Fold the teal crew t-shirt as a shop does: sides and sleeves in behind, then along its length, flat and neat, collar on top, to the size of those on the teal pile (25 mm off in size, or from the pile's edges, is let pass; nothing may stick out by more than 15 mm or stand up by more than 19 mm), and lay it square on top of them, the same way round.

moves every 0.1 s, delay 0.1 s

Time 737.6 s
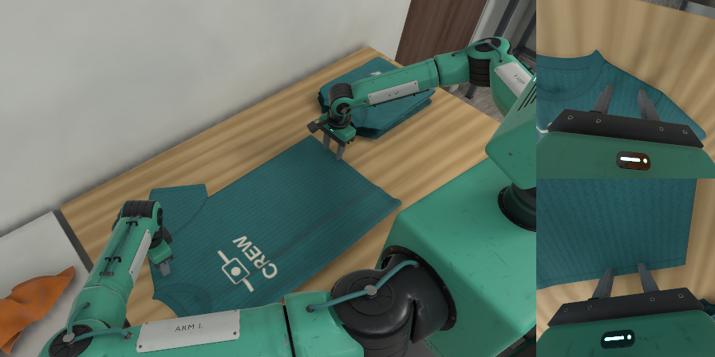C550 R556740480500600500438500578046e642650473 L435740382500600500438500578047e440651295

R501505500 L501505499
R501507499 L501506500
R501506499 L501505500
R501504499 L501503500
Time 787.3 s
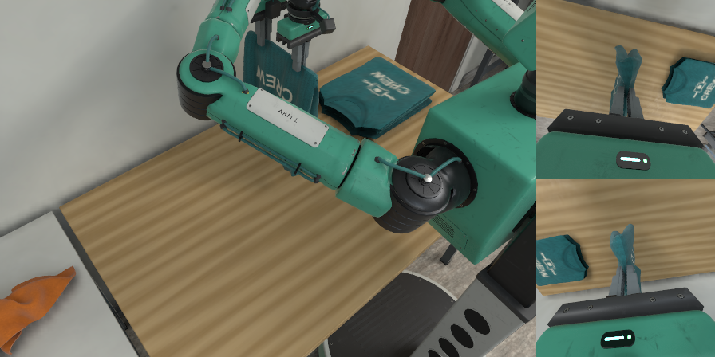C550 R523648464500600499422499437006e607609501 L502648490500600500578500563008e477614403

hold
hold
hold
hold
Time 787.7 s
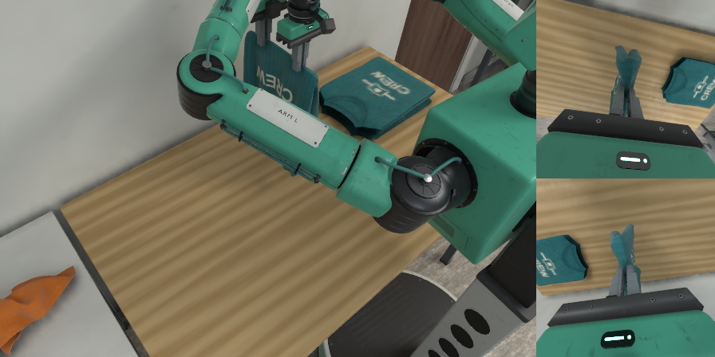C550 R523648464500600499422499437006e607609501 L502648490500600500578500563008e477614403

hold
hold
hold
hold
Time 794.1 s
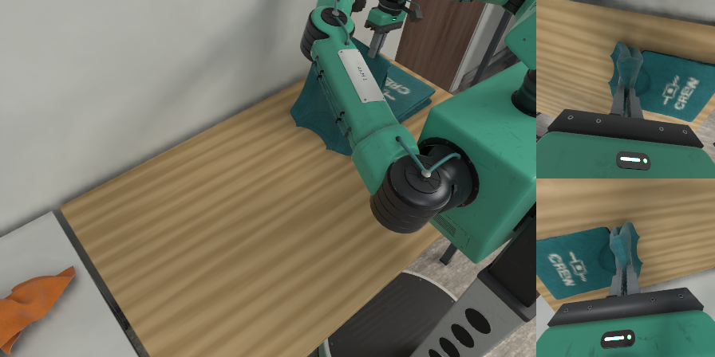C550 R580670509484598487424480438006e679633527 L558671536485598488576519562007e536621454

R496499495 L496499495 B501495500
R495498494 L495499493 B501494500
R495498493 L495498492 B501493500
R494499492 L494498492499500500500 B501491500
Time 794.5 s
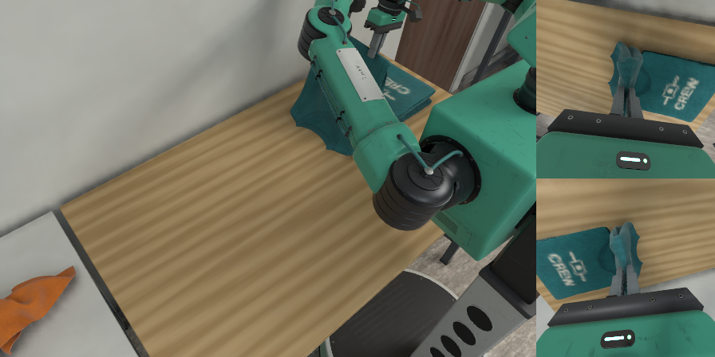C550 R580670509484598487424480438006e678633529 L558671536485598488576519562007e534621455

R493499491e490496500 L493499492 B502490500
R493499492 L493500491 B502490500
R491499491 L491499490 B502489500
R490499489 L490498489 B502488500
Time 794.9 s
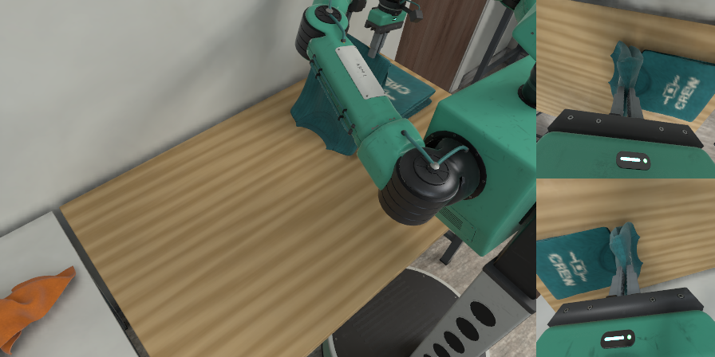C550 R580670510484598487424480438006e678631532 L559671536485598487576520561007e532621456

R490498489 L489498489 B502487500
R490498489 L490499489 B502486500
R490499489 L490499488e487497492 B503485500
R489499488 L489499488 B503485500
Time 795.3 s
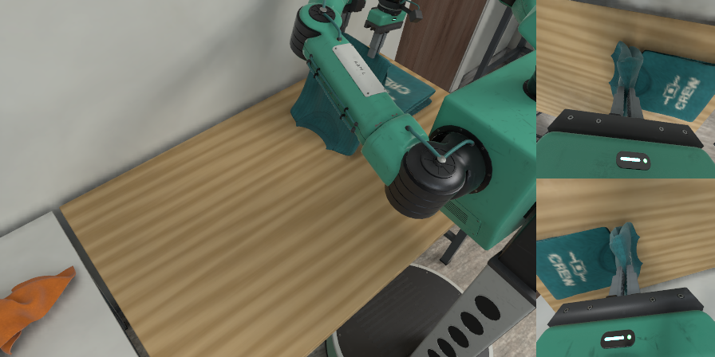C550 R580670509484598487424480438006e677631536 L558671536485598487576520561007e530621457

R488499488 L488499488 B503485500
R488499487 L488499487 B502484500
R488499487 L488498486 B503484500
R488499487 L489498487 B503484500
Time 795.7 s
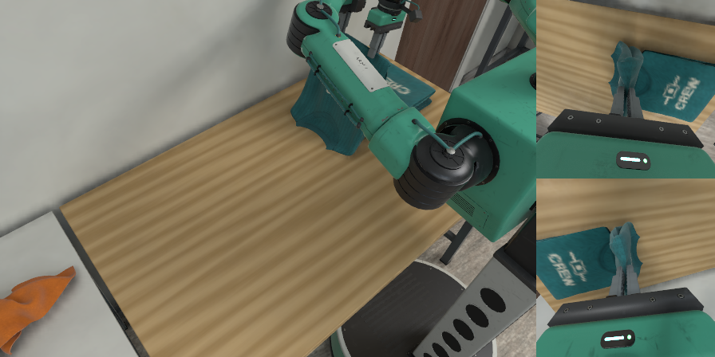C550 R580670509484598487424480438006e676631540 L558671536485598487576520561007e528619458

R488499487 L488499487 B503483500
R488499486 L487500487 B503483500
R488498487 L488499487 B503483500
R488499487 L488499487 B503484500
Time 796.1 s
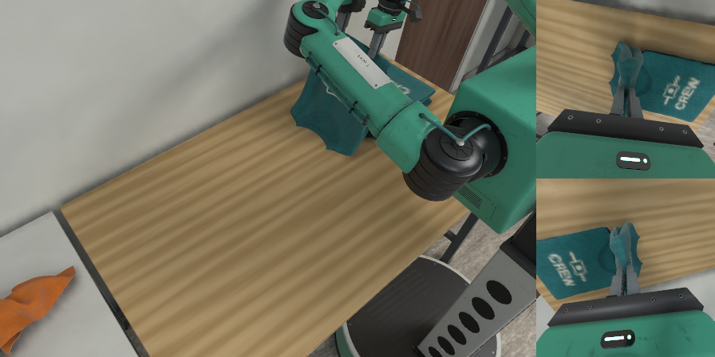C550 R580670509484598487424480438006e675630545 L558671536485598487576520561007e527620458

R488499487 L488499487e489498491 B503484500
R488499487 L488499487 B502484500
R489499488 L489498488 B502484500
R490499488 L490498488 B503485500
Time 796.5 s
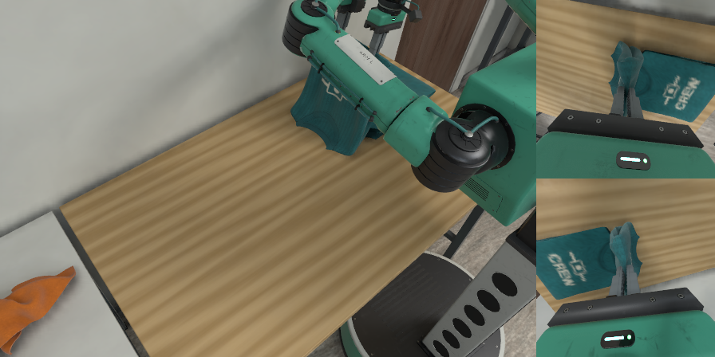C550 R579670509484598487424480438006e673630549 L558671536485598487576520561007e526619458

R490499489 L490498489 B503485500
R490499490 L489499489 B502486500
R491499489 L490499489 B502487500
R491499489 L492498490 B503488500
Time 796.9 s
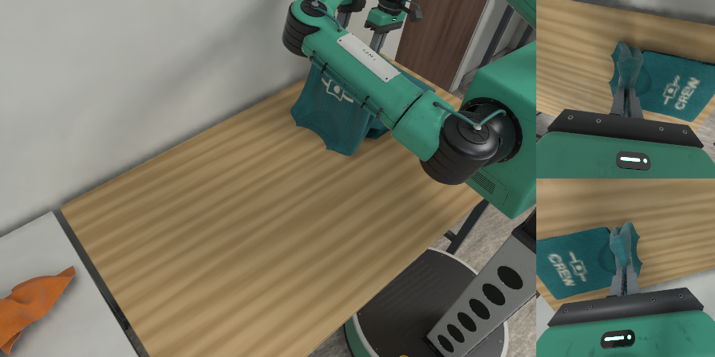C550 R580670510484598487424480438006e672629552 L558671536485598487576520561007e526619459

R492499490 L492499491 B502488500
R493499492 L492500492 B502489500
R494499493e490496496 L494499492 B502490500
R494499493 L494498492 B502491500
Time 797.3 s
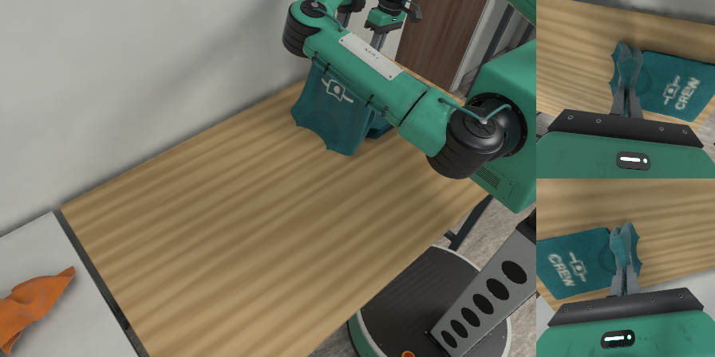C550 R580670509484598487424480438006e672629554 L558671536485598487576520561007e526619459

R495499493 L495499493 B501492500
R496498494 L496499494e498498497 B501494500
R497498495 L497499495 B501495500
R497499496 L497498496 B501496500
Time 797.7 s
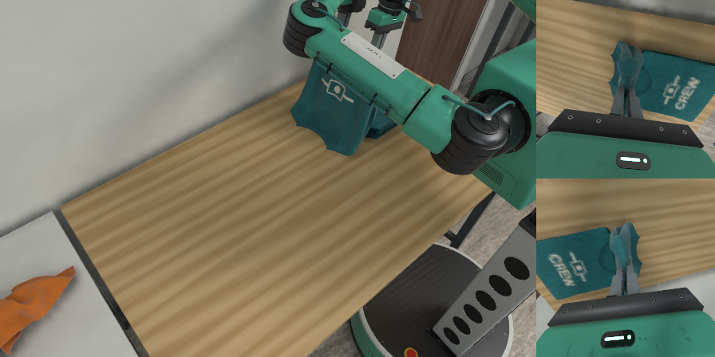C550 R580670510484598487424479438006e671628555 L558671536485598487576520561007e527619459

R498499497 L498499497 B500497500
R499499498 B500498500
R500499498
R500499498 L500499498
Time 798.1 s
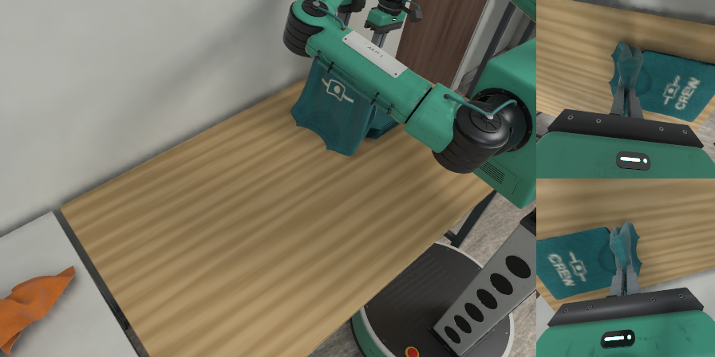C550 R579670509484598487424479438006e671627555 L558671536485598487576520561007e527619458

R500499497 L498499497 B500500498
R498499496 L497499495 B500500496
R497499496500499500500 L496499494500499501500 B500500494
R496499495500498500500 L495499494500498501500 B500500492
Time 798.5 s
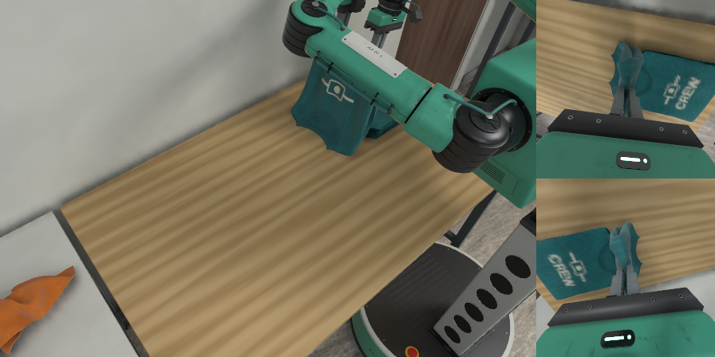C550 R579670509484598487424479439006e671627555 L558671536485598487577520561007e526619458

R495499494500498500500 L494498493500498500500 B500500491
R494499493500498500500 L492498491500498500500 B500500490
R493499491500498500500 L490499490500497500500 B500500488
R492499490500497500500 L490499489500497500500 B500500486
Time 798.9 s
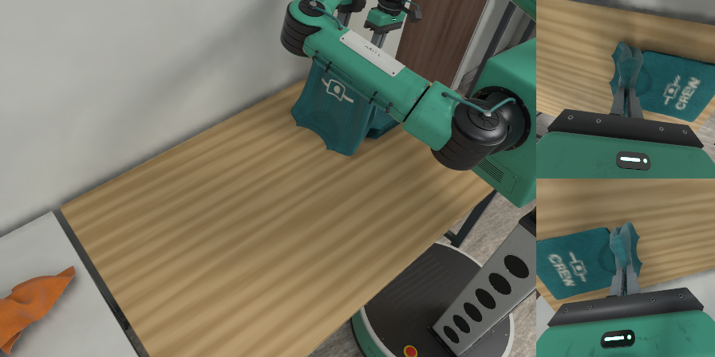C550 R579670509484598487424480439006e671627554 L558671536484598488576520561007e525619459

R492499490500497501500 L489499488500497500500 B500500485
R491499490500497501500 L487499487500497500500 B500500484
R490499489500496500500 L487499486500497500500e491499488 B500500482
R489499488500496500500 L486499485500496500500e490498486 B500500481
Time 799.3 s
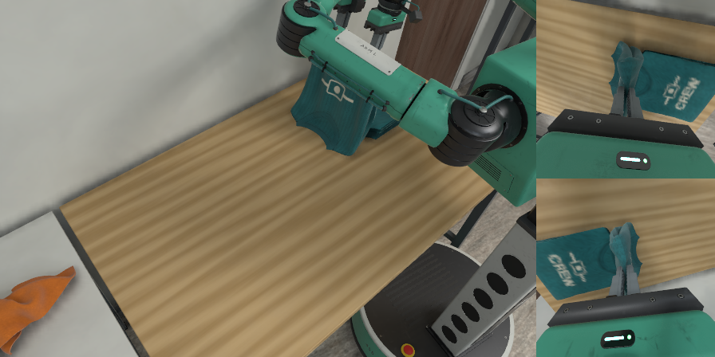C550 R579670509484598487424480439006e672627551 L558671536485598488576520561007e522620460

R489499487500496500500 L485498484500496501500 B500500480
R488499487500496500500 L484499483499496501500 B500500480
R487499487500496501500 L483499483499496500500 B500500479
R487499486500496501500 L483499483500496500500 B500500478
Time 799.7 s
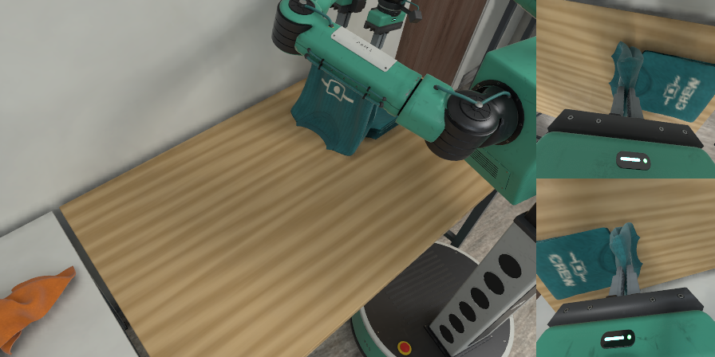C550 R579670509485598487424480438006e674627548 L558671536484598488576520561007e520619462

R487499485500496501500 L483499482500495500500 B500500477
R487498484500495500500 L482498482500495500500 B500500476
R486498485500495500500 L482498481500495500500e488499481 B500500476
R486499485500495500500 L482499481500495501500 B500500476
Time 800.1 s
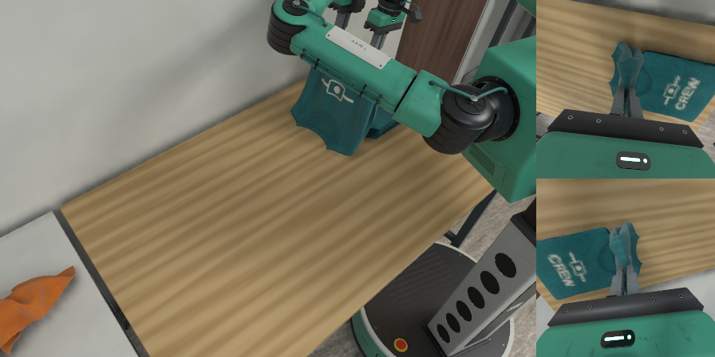C550 R579670509484598487424480439006e675627544 L558671536485598488576519561007e517620463

R486499485500495501500 L482499481499495501500 B500500476
R486499485500495501500 L481498482499495500500 B500500476
R487499485500496500500 L482498482500496500500 B500500476
R486499484500496500500 L482499481500496500500 B500500476
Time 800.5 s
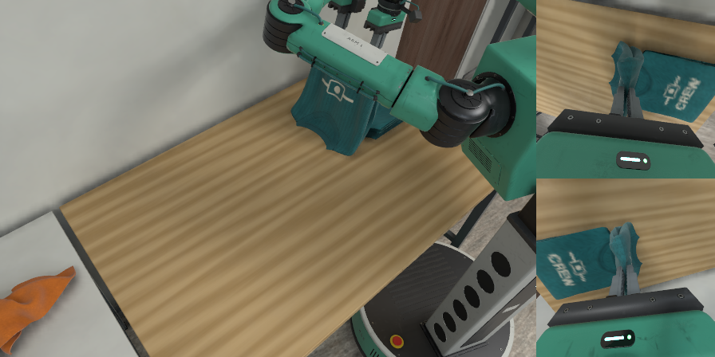C550 R579670509484598487424480438006e677627539 L558671536485598487576520562007e515621465

R486499485500495501500 L482499481500495500500 B500500476
R487499486500495501500 L482498482500495500500 B500500477
R488499486500496500500 L483498482500496501500 B500500478
R488498485500496500500 L484499482499496501500e490501482 B500500478
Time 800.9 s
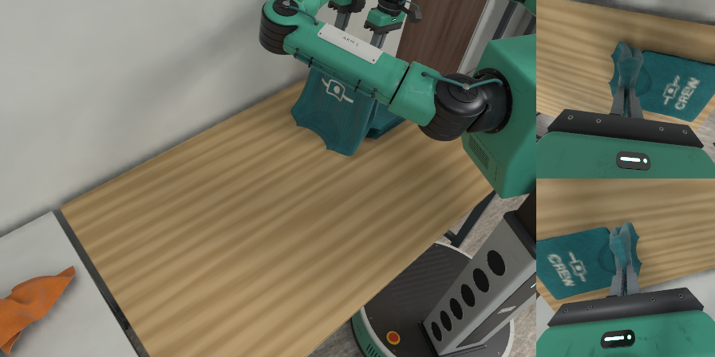C550 R579670509484598487424480439006e678628535 L558671536485598488577519561007e513622466

R488498486500496500500 L484499483499496500500e491500483 B500500478
R488499487500496501500 L485498484500496500500 B500500479
R489499488500496501500 L485498485500496500500 B500500481
R490499488500496500500 L486499486500496500500 B500500482
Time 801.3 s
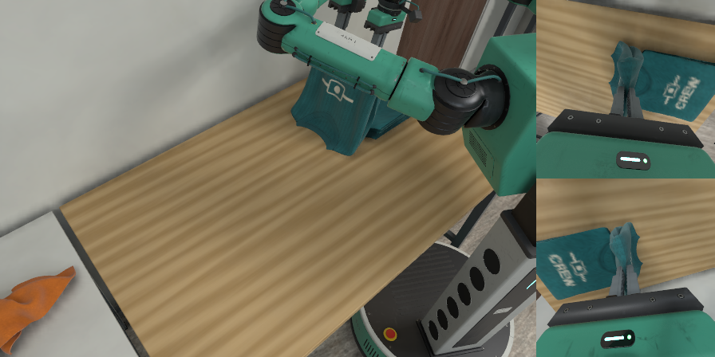C550 R579670509484598487423480439006e679627530 L558671536485598488577520561007e511623468

R490499489500496500500 L487499486500496501500 B500500483
R491499490500497500500 L488498487500497501500 B500500484
R492499490500497500500 L490498488500497500500 B500500485
R493498491 L491499489 B500500487
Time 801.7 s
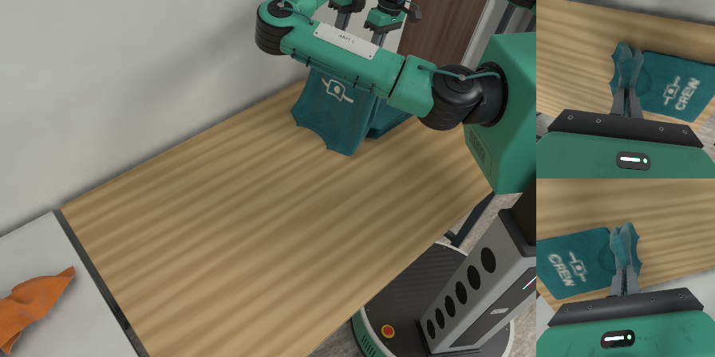C550 R579670509484598487424480439006e679627527 L558671536484598488576520561007e510624469

R494498492500498501500 L492499491500498500500 B500500488
R495499493500498501500 L493498492500498500500 B500500490
R496499494500498500500 L494498493499498501500 B500500491
R497499495 L495499494 B500500493
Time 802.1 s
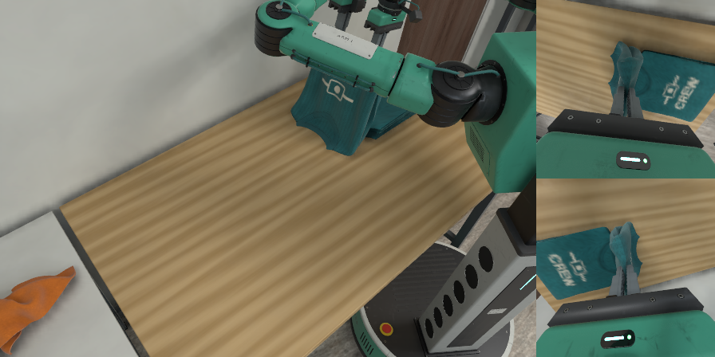C550 R579670509484598487424480439006e680627524 L558671536485598488577519561007e510626470

R498499495500499500500 L497499495500499500500 B500500495
R499499496 L498499496 B500500496
hold
L501498498
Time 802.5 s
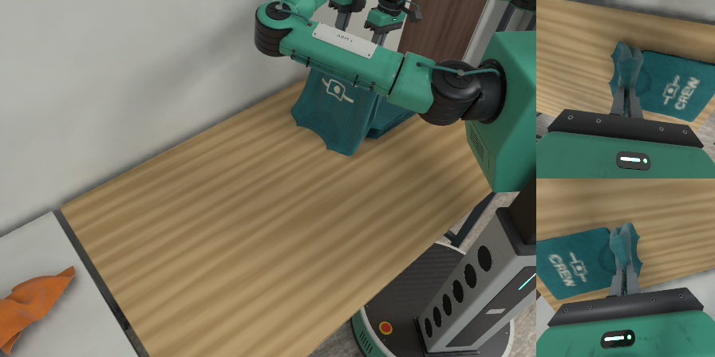C550 R580670509485598487423480439006e680627523 L558671536485598488577520561007e510626470

hold
hold
L501499499
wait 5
R502499500 L502499500
R504499501 L504499501
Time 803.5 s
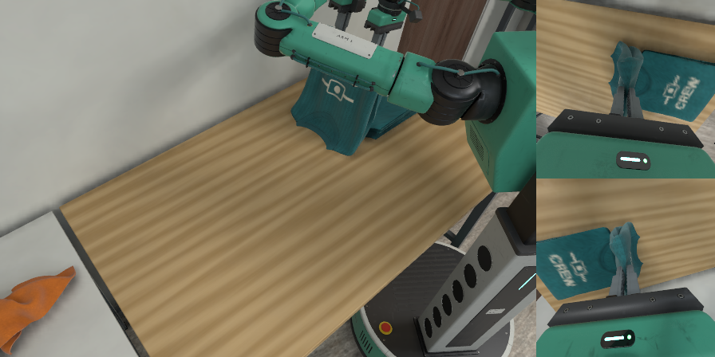C550 R580670509484598487423480439006e680627523 L558671536485598488577520561007e510626470

R507499503499500501500 L506499503499500501500
R510500505499500502500 L510499505499500502500
R513500508499500502500 L514499508499500502500
R517501511498500502500 L517500511499500502500
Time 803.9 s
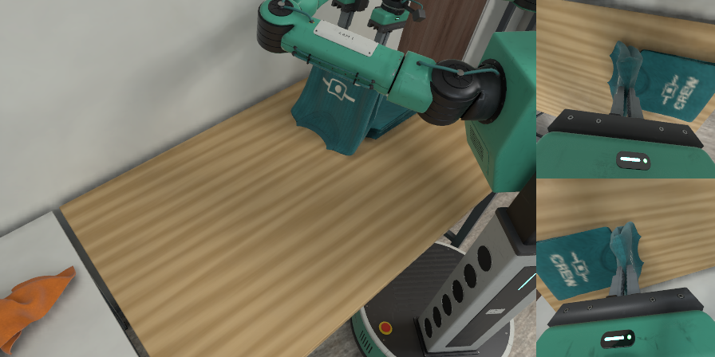C550 R582671512483598486424478439006e683628525 L561671538483598487577522561007e511626473

R519502512497500502500 L519502513498500503500e515489523
R522503515497500503500 L522504515498500503500e519485526
R524504516498500503500 L523504517498500503500e521490528
R524506517498500503500 L524505517498500503500e523493529
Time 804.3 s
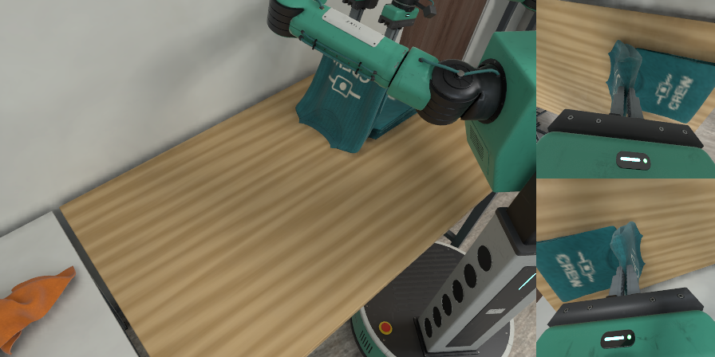C550 R591672518479596483425473440006e693631529 L569673545479596483576526560007e518621483

R523508517498500503500 L524507517498500503500e525488528
R523508517498500503500 L523507517498500503500e526489527
R524509517498500503500 L523508516498500503500
R523509516497500503500 L523509515498500503500
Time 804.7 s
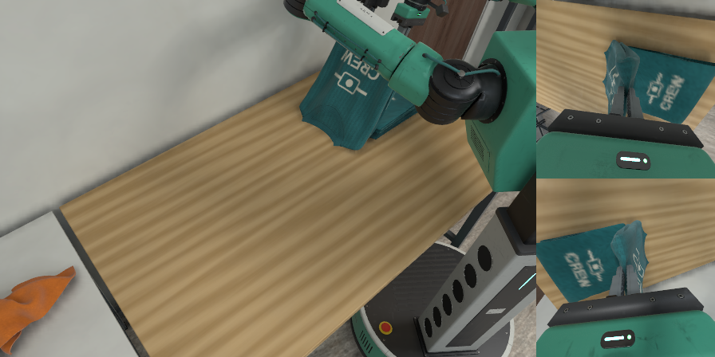C550 R601676526475595480426468441006e705636532 L579676553475595480574532559007e528617495

R522510516497500502500 L522510516498500503500
R522512516498500502500 L522512516499500503500
R521515515499500502500 L521514515499500503500
R521517515499500502500 L521516515499500502500
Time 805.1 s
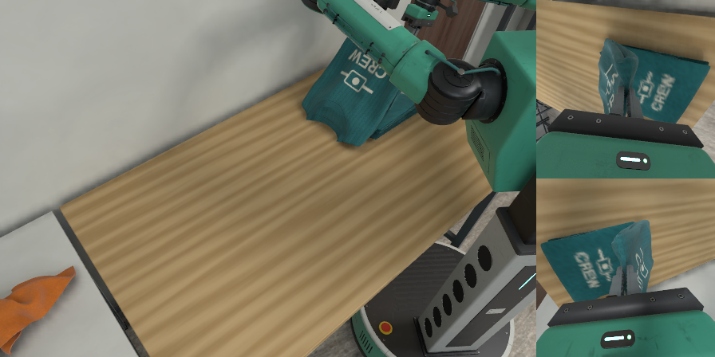C550 R610682533471593477427463442006e716642534 L589682560471593477572537558007e539619505

R521518515498500502500 L520518514498500502500e527508520
R520518514498500503500 L520518514498501502500
R519518514498500503500 L520518514499501502500
R519519513499500502500 L519518513499500503500
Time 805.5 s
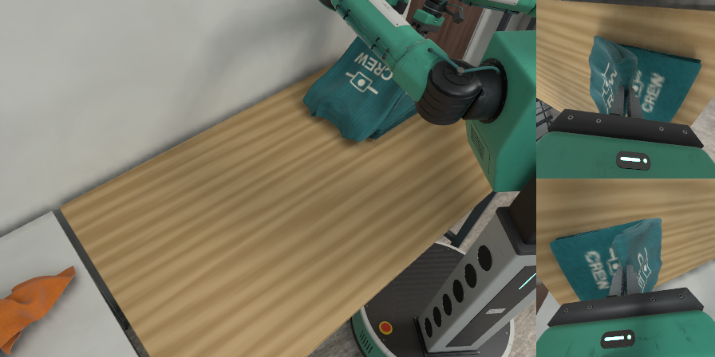C550 R618689539468591474429459443006e725649534 L596689566469591474572541557007e550622514

R519519513498500502500 L518518513499500503500
R518519512498500503500 L518519513498500503500
R517520512498500503500 L517520512498500502500
R515519511499500502500 L515518510499500502500
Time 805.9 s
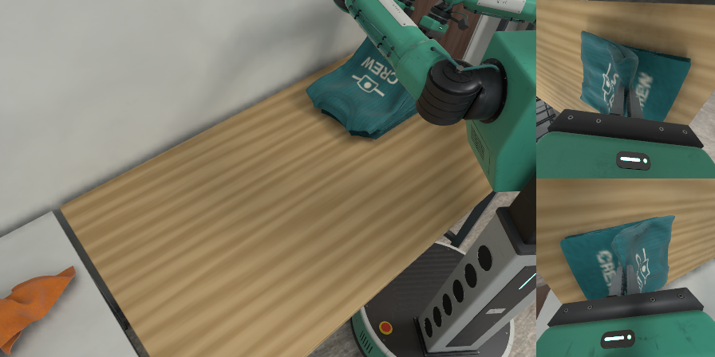C550 R626698545465589472430455444006e733656532 L604698572465589472570545556007e562628520

R513517509499500502500 L513516509499500502500
R511514507499500502500 L510514507499500502500e524510508
R509511505 L508511505499500502500
R506507503499500501500 L506507503
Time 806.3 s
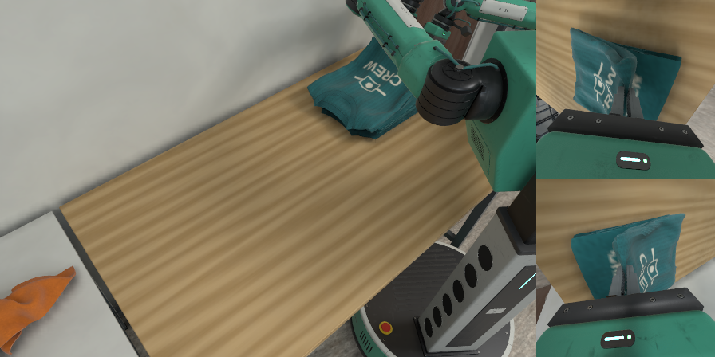C550 R632706550462587470432451445006e737662531 L610707577462587469568549554007e572633524

R504505502 L504504501
R502502501 L502502500
R501500500 L501500500
hold
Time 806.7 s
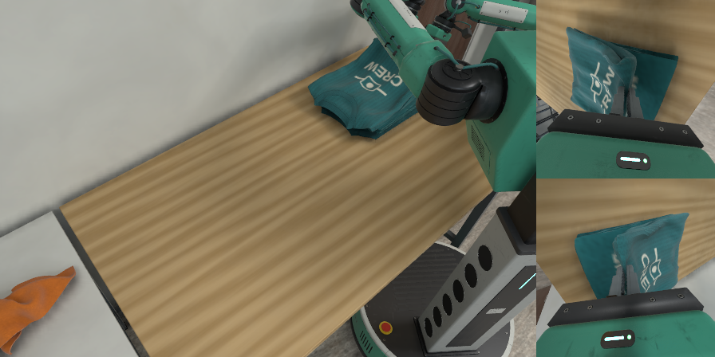C550 R633708551461587469432450446006e739663530 L612709578461587469568549554007e575635525

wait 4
R501499499 L501499499
R502499499
hold
L501498499
hold
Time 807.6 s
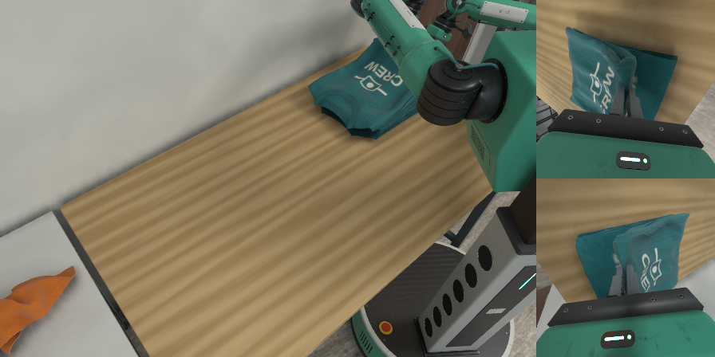C550 R634708551462587469432451446006e739663530 L612709578461587469568549554007e576635525

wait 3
R501500499 L501500499
R501501500 L501501500500500501500
R504503502499500501500 L503503501499500501500
R506506503 L506505503499500501500
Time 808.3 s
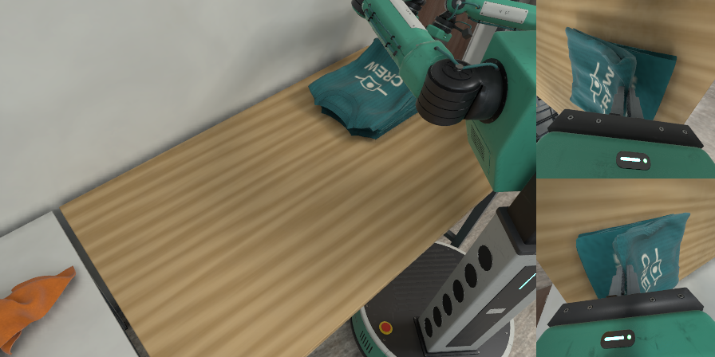C550 R634709552461587469432450446006e739663530 L612709579461587469568550554007e576636526

R508509505499500502500 L508509505499500502500
R509512507499499502500 L509512506499499502500
R510514507499499502500 L510514506499499502500
R510515506499500502500 L509514506499500502500
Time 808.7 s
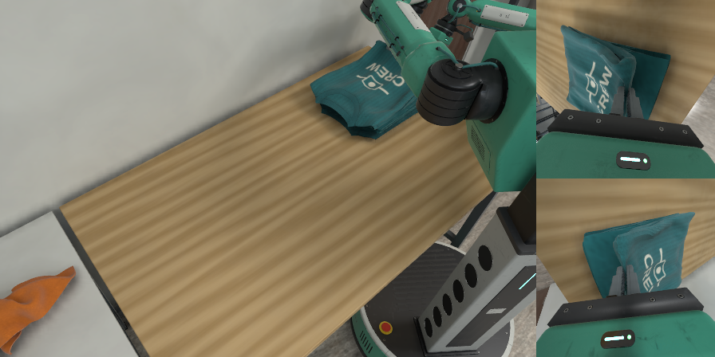C550 R637714555459585467434448446006e741666529 L616714581459585467566552554007e583640527

R510515506498500502500 L508515505498500502500
R509515506498499502500 L508515504499499502500
R507515505499499502500 L507515504499499502500
R507515504499500502500 L506514504499500502500
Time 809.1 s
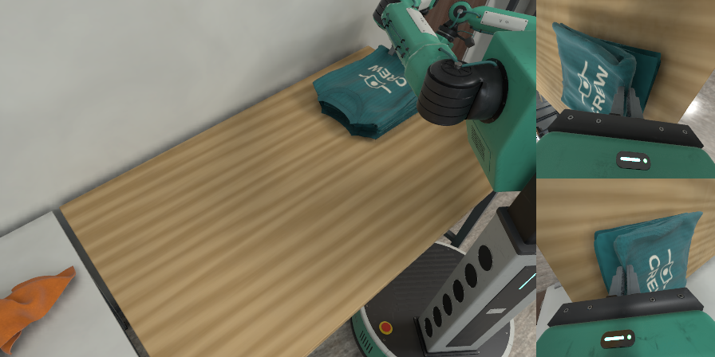C550 R641721558457583464436444447006e743671527 L619721584457583465564556553007e594647528

R506513503499500501500 L505512502499500502500
R504509503499500501500 L504509501499500502500
R502505501 L502505500
R501502500 L501502499500500500500
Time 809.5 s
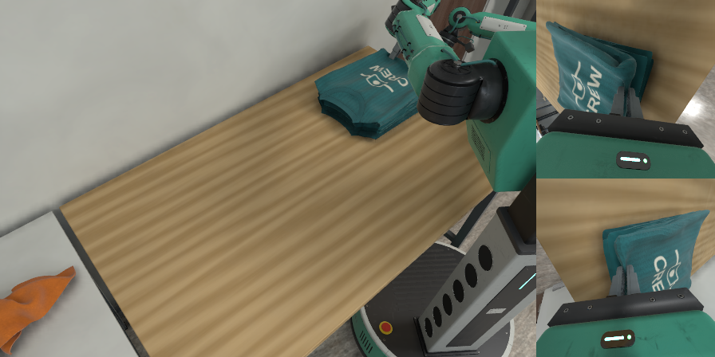C550 R643726559455581463437442448006e743674526 L622727586455581463562558552007e604653527

L499500498
R500500499
hold
hold
hold
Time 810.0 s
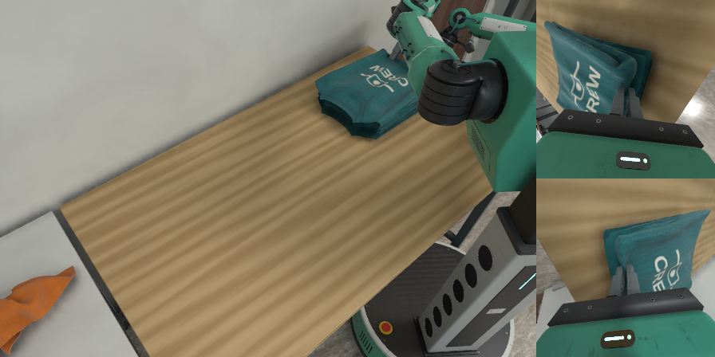C550 R643727560455581463437442448006e743675526 L622727586455581463562558552007e605654527

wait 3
R500499500500499500510 L499499498500500500509
R501498500500499500521 L499498498500499500520
R501496500 L500497498
R501496500 L501496498
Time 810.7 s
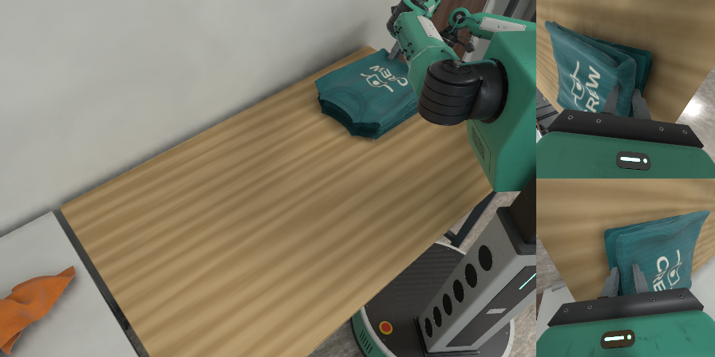C550 R644727560455581462438442448027e743675526 L621727586455581462562558552027e605654527

R502496501 L502495500501500499500
R504496502501500499500 L504496501
R506496504503500497500 L506496503502500497500
R508495506504500495500 L508494504504500495500
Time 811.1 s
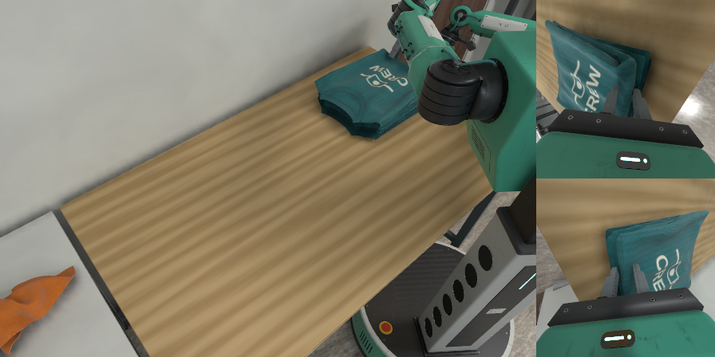C550 R645725561456581462438442448027e743674526 L622726587456582463562558553027e606653527

R509492507506500493500 L507491505506500494500
R509489506507500492500 L508490505507500492500e487487501
R508485505508500491500 L507486505508500490500e479483501
R506481504509500490500 L505482504509500490500e474481501
